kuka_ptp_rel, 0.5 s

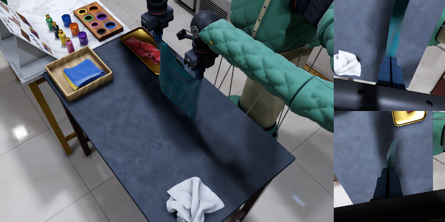R joints 102 42 -96 131 -83 86 171, 554 -80 318, 0 0 -100, -99 -12 0, 2. L joints 104 52 -98 136 97 -86 0, 527 155 319, 0 0 -100, -99 -11 0, 1. Torso joints 732. Base. Camera 992 712 1104, -30 -50 -81, -86 51 0

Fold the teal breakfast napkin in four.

R: GRIP(5.7)
L: GRIP(0.0)
